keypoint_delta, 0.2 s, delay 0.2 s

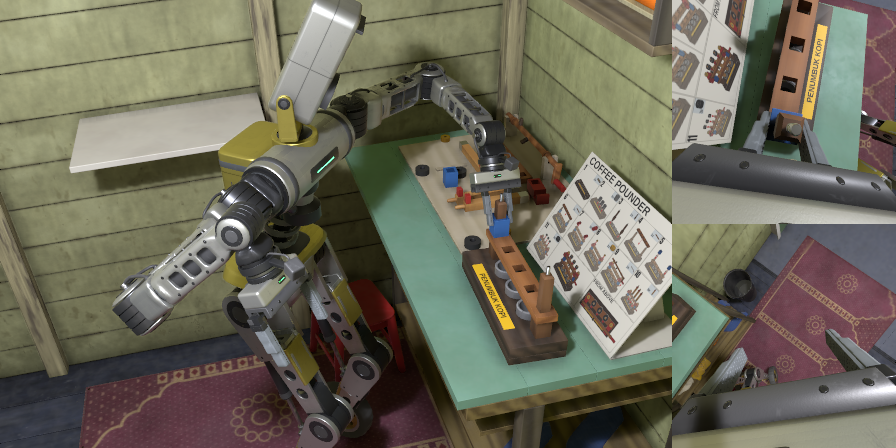R -114 800 857, 37 91 -21, -49 0 -87, 110. L 325 1005 1443, 7 87 -50, -99 1 -14, 37. Base. Camera 1162, -4 57 82, 100 7 0

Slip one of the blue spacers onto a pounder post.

R500500500500500500500500500 L501501499483500500513500504 B500500500
